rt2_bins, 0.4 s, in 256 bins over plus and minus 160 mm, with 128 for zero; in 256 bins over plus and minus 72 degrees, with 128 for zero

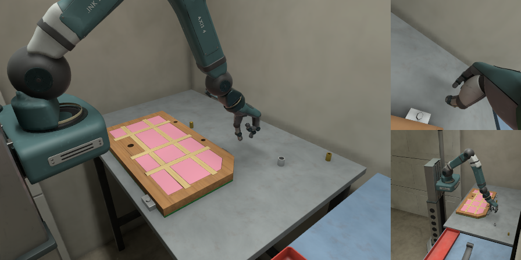R 564 -156 76, -1 3 -100, 93 -36 -2, 14, tips 15 26 124, 16 66 125, 6 44 73. Base. Camera -65 -625 524, 58 66 -48, 74 -67 -5

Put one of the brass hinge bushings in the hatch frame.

0 182 57 128 127 128 120 214 128 128 128 128 128 128 128 128 128 128 128 128
